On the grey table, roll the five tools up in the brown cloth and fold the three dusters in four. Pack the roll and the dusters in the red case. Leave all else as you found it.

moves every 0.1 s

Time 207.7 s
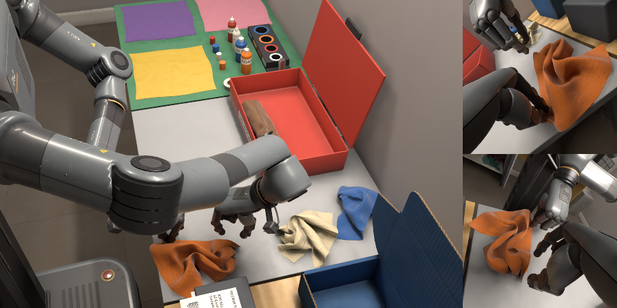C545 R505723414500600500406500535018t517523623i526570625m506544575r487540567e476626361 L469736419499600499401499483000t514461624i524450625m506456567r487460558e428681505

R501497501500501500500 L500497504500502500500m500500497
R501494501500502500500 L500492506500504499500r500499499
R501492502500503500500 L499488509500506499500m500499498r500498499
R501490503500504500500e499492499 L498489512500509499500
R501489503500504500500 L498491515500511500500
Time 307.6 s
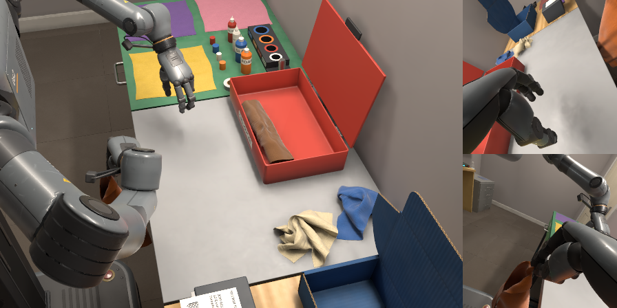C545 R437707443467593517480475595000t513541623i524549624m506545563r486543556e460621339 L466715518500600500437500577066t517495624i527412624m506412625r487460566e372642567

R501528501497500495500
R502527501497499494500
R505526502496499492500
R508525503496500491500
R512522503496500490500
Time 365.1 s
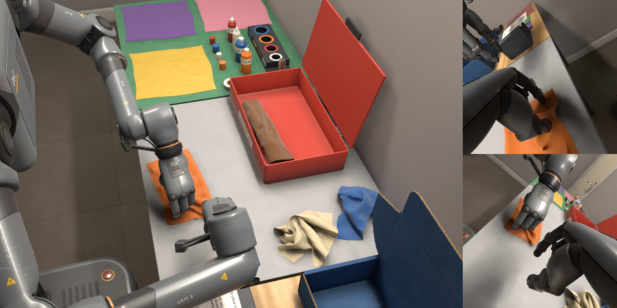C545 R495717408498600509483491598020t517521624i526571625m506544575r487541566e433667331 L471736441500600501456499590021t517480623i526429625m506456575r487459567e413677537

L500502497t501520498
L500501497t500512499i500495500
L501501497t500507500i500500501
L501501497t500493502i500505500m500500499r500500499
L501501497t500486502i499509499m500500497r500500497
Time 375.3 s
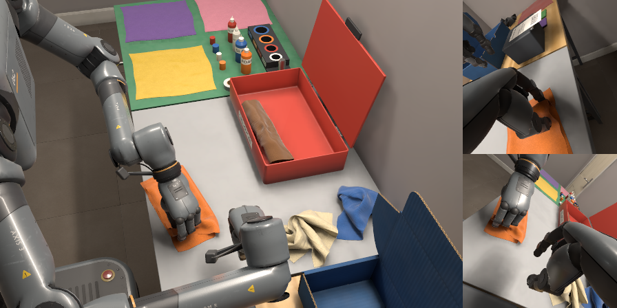C545 R509714400499600508484492598020t517521624i526571625m506544575r487541566e440666335 L474735424499600501439499579010t517472624i525436625m506456575r487459567e416685521

Lt500496500i500504500
Lt500496500i500504500
Lt500496500i500504500
Lt500496500i500504500
Lt500496500i500505500
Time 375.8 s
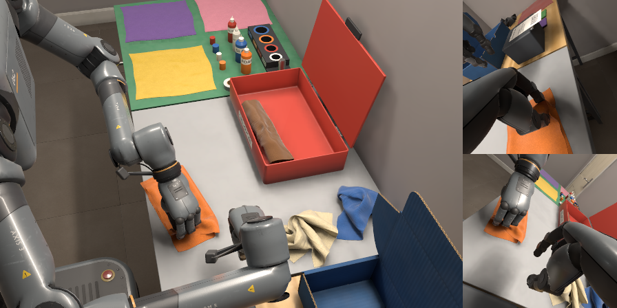C545 R509714400499600508484492598020t517521624i526571625m506544575r487541566e440666335 L474735424499600501439499579001t517466624i525442625m506456575r487459567e416685521

Lt500496500i500505500
Lt500495500i500505500
Lt500495500i500505500
Lt500495500i500506499
Lt500493499i499507498
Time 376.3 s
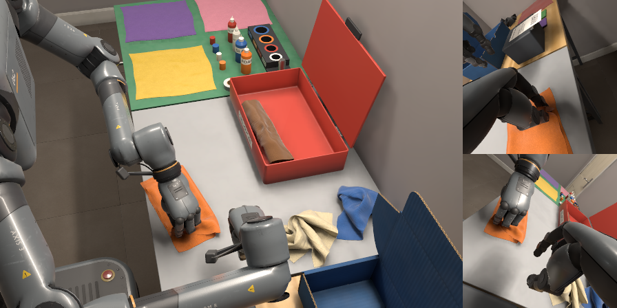C545 R509714400499600508484492598020t517521624i526571625m506544575r487541566e440666335 L474735424499600501439499579000t517462624i524446626m506456575r487459567e416685521

Lt500493499i500504498
Lt501492498i500507498m500500499r500500499
Lt502489496i499512496m500500497r500500497
Lt502487495i499515494
L500500499t502486495m500500497r500500497
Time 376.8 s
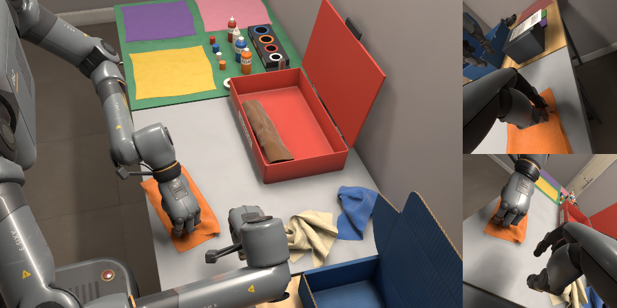C545 R509714400499600508484492598020t517521624i526571625m506544575r487541566e440666335 L474735424499600501439499579000t515462624i524448625m506456572r487459565e416685521

Lm500500497r500500497
Lm500500497r500500497
Lm500500497r500500497
L501500499m500500497r500500497
Lm500500497
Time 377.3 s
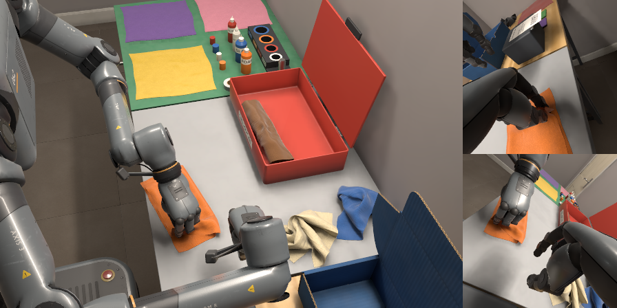C545 R509714400499600508484492598020t517521624i526571625m506544575r487541566e440666335 L474735424499600501439499579000t514461624i524448625m506456568r487459560e417685521

Lm500500497r500499497
Lm500500497
L500499499m500499498
Lr500499499
Lm500499499
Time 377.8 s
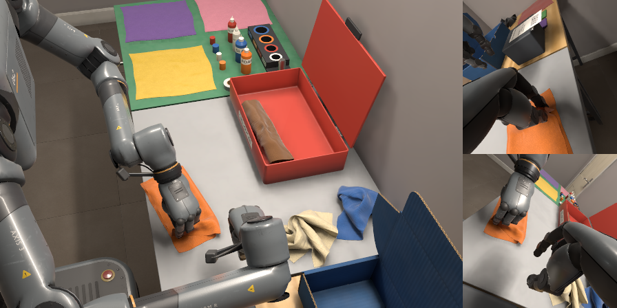C545 R509714400499600508484492598020t517521624i526571625m506544575r487541566e440666335 L474735423499600501439499579000t514461624i524448625m506455563r486458557e417685521

hold
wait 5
L500498500
L500496499
L500492499499500499500
L499488499498500498500
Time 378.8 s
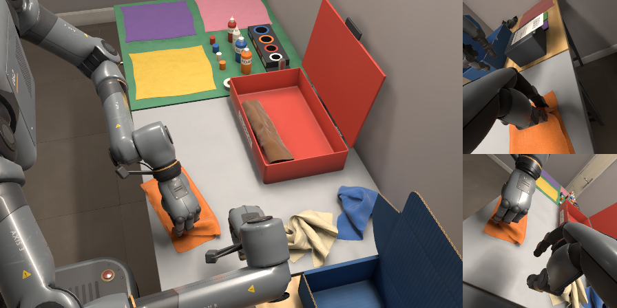C545 R509714400499600508484492598020t517521624i526571625m506544575r487541566e440666335 L475732423500600500439500579000t514461624i524448625m506455563r486458556e417685521

L499488499495500496500
L499490499492500494500
L499495500493500495500
L499498501495500497500
L500500500497500498500
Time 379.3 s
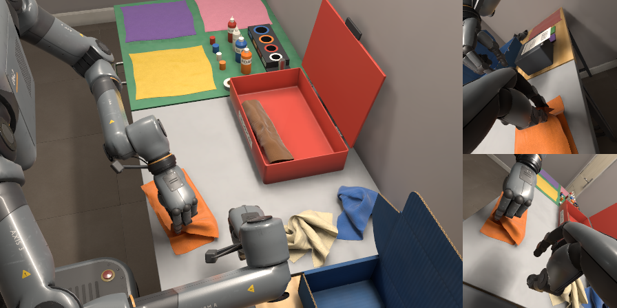C545 R509713400499600508484492598020t517521624i526571625m506544575r487541566e440666335 L474728422508599489439513578000t514461624i524448625m506455563r486458556e412687524

hold
hold
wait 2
L500500500499500499500
L500500500498500498500
L500500501495500496500
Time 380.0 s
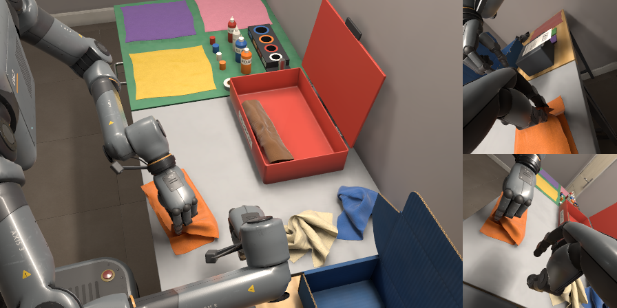C545 R509714400499600508484492598020t517521624i526571625m506544575r487541566e440666335 L475729422510599487440516578000t514461624i524448625m506455563r486458556e410687524

L500500500492500494500
L500502500490500493500
L501504500490500493500
L501505499489500492500
L501505499489500492500
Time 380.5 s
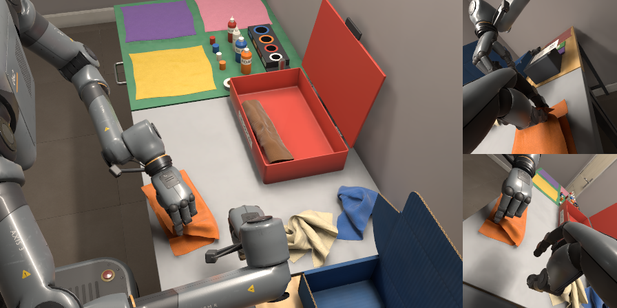C545 R509714400499600508484492598020t517521624i526571625m506544575r487541566e440666335 L475730421522593470443537573000t514461624i524448625m506455563r486458556e400692526

L500506499490500492500
L500507498492500493500
L500505498494500496500
L500503499496500498500
L500502500
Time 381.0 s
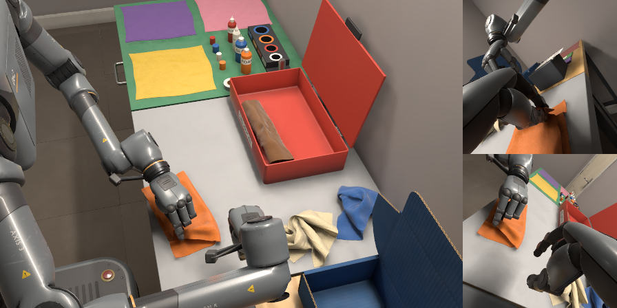C545 R509714400499600508484492598020t517521624i526571625m506544575r487541566e440666335 L476732420531585458448552567000t514460624i524448625m506455563r486458556e391696524

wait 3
Lt504487496i499513495
L500500499t503494498i499505498m500501503r500500502
Lt503508500i501491500m500500506r500502506
L500500499t503518500i502480501m500502508r500501507
L500499499t503519500i502479500m500501508r500501506
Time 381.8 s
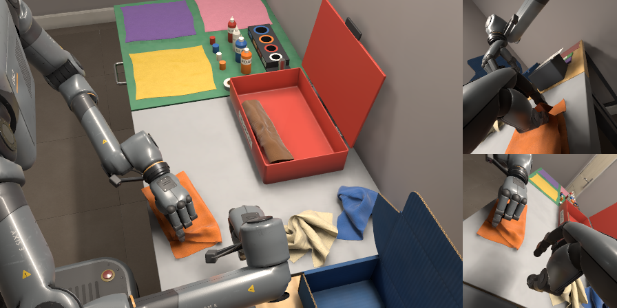C545 R509714400499600508484492598020t517521624i526571625m506544575r487541566e440666335 L476733420531585458448553567003t516467624i525439626m506456569r487459562e391696523

Li501488499r500501505
L500498501t500505500m500500503
L500496502
L499495503
L499494504
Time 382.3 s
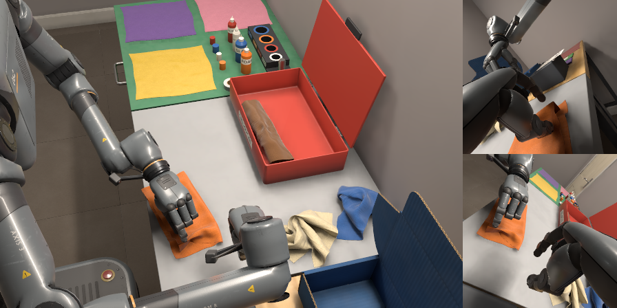C545 R509714400499600508484492598020t517521624i526571625m506544575r487541566e440666335 L476731420531585458448553567021t517480624i526428625m506457575r487460567e391696524

L500493505
L501493505
L501493504
L501494503
L501496502
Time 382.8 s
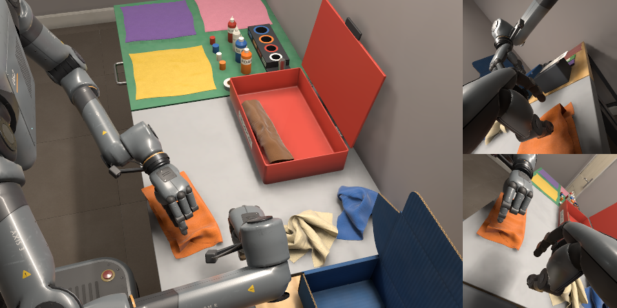C545 R509714400499600508484492598020t517521624i526571625m506544575r487541566e440666335 L476728423531585458448553567021t517480624i526428625m506457575r487460567e392694527

hold
hold
hold
L501500500501500500500i500499500
L502500500503500502500
L504500499506500504500
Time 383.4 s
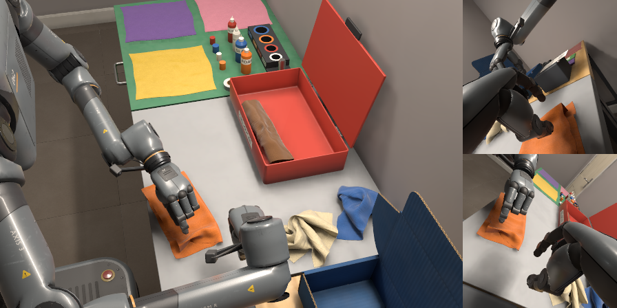C545 R509714400499600508484492598020t517521624i526571625m506544575r487541566e440666335 L477727423530586460447551568022t517480624i526427625m506457575r487460567e394693527

L506499499508500506500
L507499498510500508500
L508500497511500509500
L508500497512499509500
L507500497512499509500
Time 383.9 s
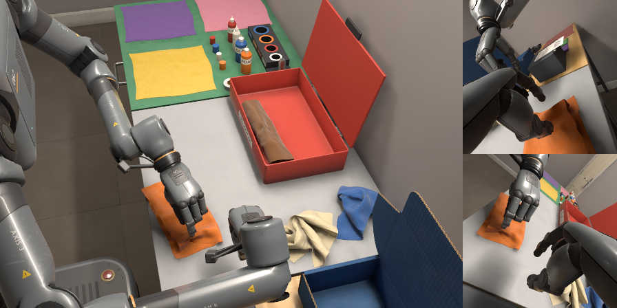C545 R509714400499600508484492598020t517521624i526571625m506544575r487541566e440666334 L480728422517596477441529576022t517480624i526427625m506457575r487460567e409687526

L506500497512500509500
L506501497512500508500
L505503496510500507500
L504506496509500507500
L503506497507500505500
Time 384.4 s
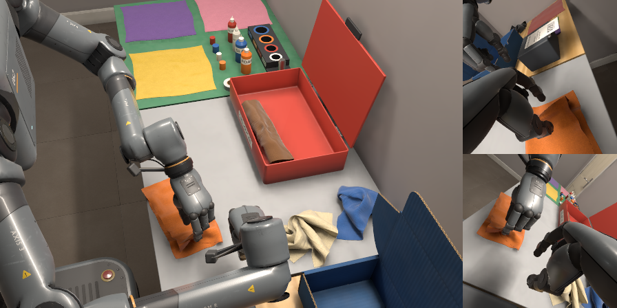C545 R509714400499600508484492598020t517521624i526571625m506544575r487541566e440666334 L483729421502600497438503579022t517480624i526427625m506457575r487460567e422681519

L502504498504500503500
hold
hold
hold
L500502501
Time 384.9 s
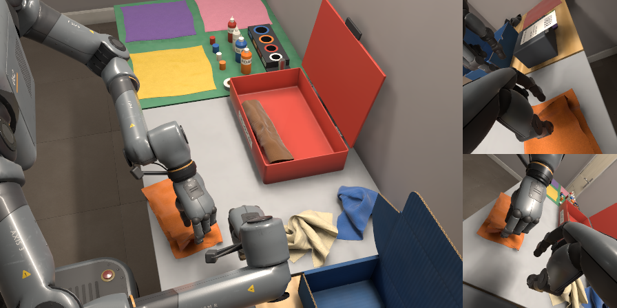C545 R509714400499600508484492598020t517521624i526571625m506544575r487541566e440666334 L483730421499600501438499579022t517480624i526427625m506457575r487460567e424680518

L500504501
L500508501
L499510501
L499508500
L500505500
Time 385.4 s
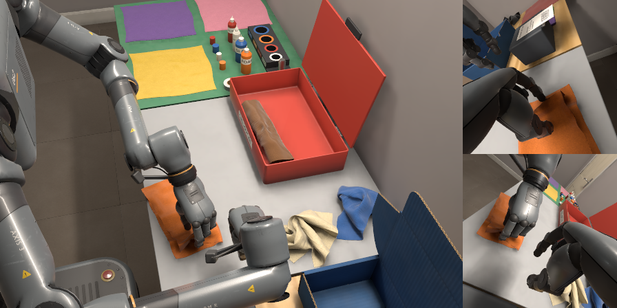C545 R509714400499600508484492598020t517521624i526571625m506544575r487541566e440666335 L483735421499600501438499579022t517480624i526427625m506457575r487460567e423681517

hold
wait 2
L499501500
L500502500
L500503500
L500503500
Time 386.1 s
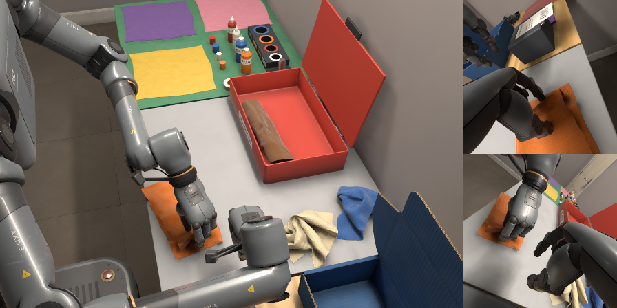C545 R509714400499600508484492598020t517521624i526571625m506544575r487541566e440666335 L483736421499600501438499579022t517480624i526427625m506457575r487460567e423682517

L500503500
L499504500t500501499
hold
hold
Li500500501
Lt500497500i500502500
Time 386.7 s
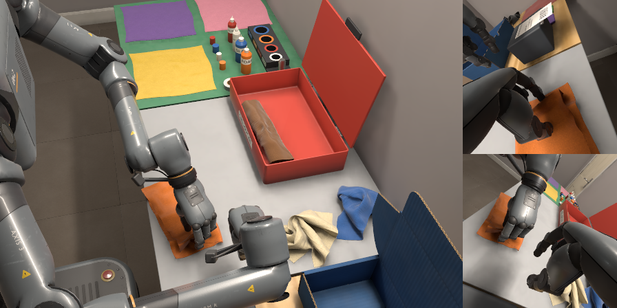C545 R509714400499600508484492598020t517521624i526571625m506544575r487541566e440666335 L483736421499600500438500579023t517481623i526427625m506457575r487460567e423682517

L500504501t501493499i500505499m500500498r500499498
Lt501492500i500507499m500500497r500500497
Lt501495500i500504500m500500497r500500497
Lt500498500m500500497r500500497
Lm500500497r500500497
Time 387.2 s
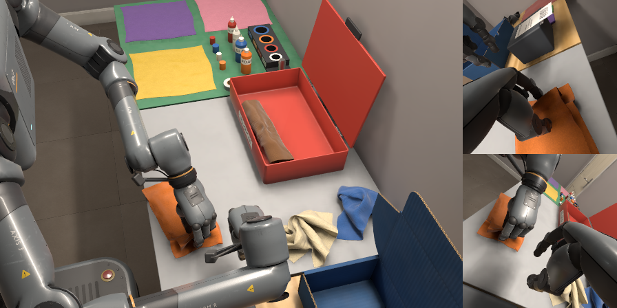C545 R509713400499600508484492598020t517521624i526571625m506544575r487541566e440666335 L483736421499600500438499579014t517475623i525433624m506457571r487460563e423682517

Lr500499498
Li500499500r500499500
Lt500500501m500500501r500500501
Lt500501501i500498501m500500502r500500502
L499503502t500497500i500502500
L498504503t500493499i499507499m500499499r500500499
L498504504t500491498i499508498m500500497r500500497
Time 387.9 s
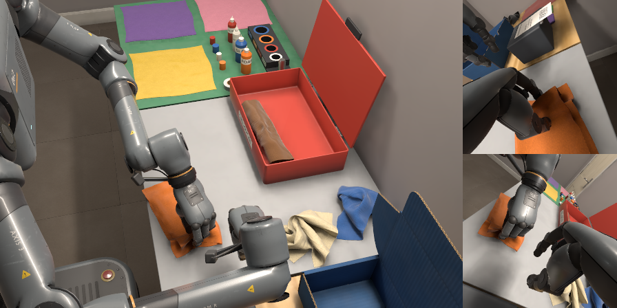C545 R509714400499600508484492598020t517521624i526571625m506544575r487541566e440666335 L483736422499600500438499579008t517471623i525437624m506456570r487459562e422682517

L498504505i500507498
L498503504t501494499i500504499m500500497r500500497
L499503504m500500497r500499497
L499503504i500502500m500500497
L498503505t500498500i500502500m500499498r500499498
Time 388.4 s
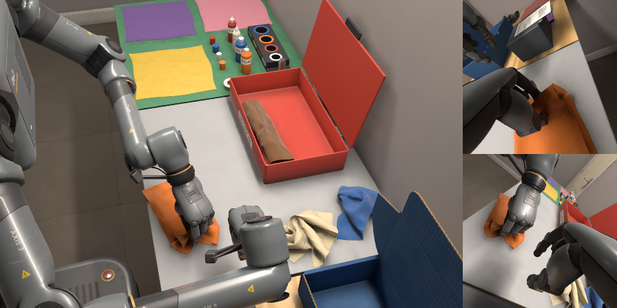C545 R509713400499600508484492598020t517521624i526571625m506544575r487541566e440666335 L482737423499600500438499579000t518463621i524443622m506456565r487458558e421682519

L498503504i500502500m500499498r500499499
L499504503t500499500i500502500r500499499
Lt500499500i500503500
hold
Lt500498500
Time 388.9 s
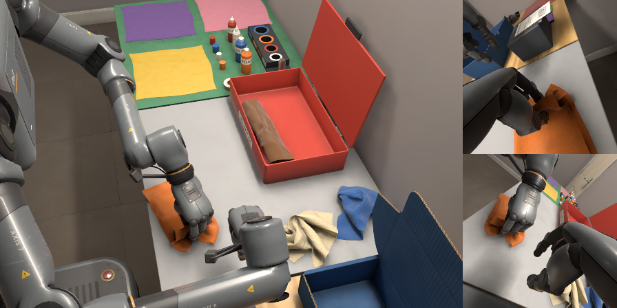C545 R509713400499600508484492598020t517521624i526571625m506544575r487541566e440666334 L481737424499600500438500579000t518462621i524444623m506455564r486457557e421682520

Lt500497500i500503499
hold
Li500504499
Lt500497499
L500504501
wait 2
L500502502t500496499i500504499
L499499502
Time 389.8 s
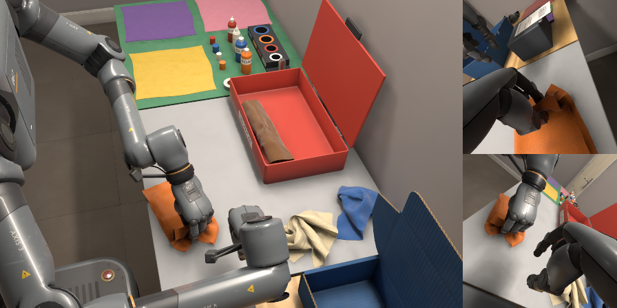C545 R509714400499600508484492598020t517521624i526571625m506544575r487541566e440666335 L481736424499600500438499579000t518462622i524444623m506455564r486457557e421682520

L499493503500500500500i500505499
L499487503499500499500
L498485505497500498500t500495499
L497486507496500497500i499505498
L497490506496500497500
